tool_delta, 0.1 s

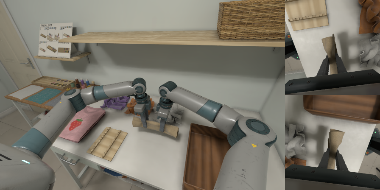R 78 590 551, -8 100 3, -37 0 -93, 24. L -17 591 589, 8 100 -3, 37 0 93, 24. Base. Camera 1533, -4 54 84, 100 7 0

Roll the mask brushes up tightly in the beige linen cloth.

R497500482500500500494 L498500482500500500495
